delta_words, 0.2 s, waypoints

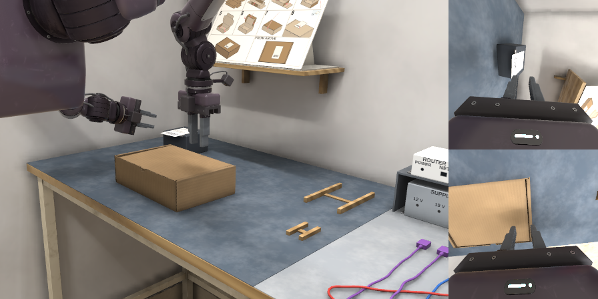R -59 277 1101, 0 100 0, 67 0 -74, 30. L -234 304 1459, 63 31 71, 20 -95 23, 24. Base. Camera 1239, 0 26 96, 100 -2 0

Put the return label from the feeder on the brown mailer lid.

R tipaway 0 L right 10 down 20 away 10 tipaway 0 B500501500
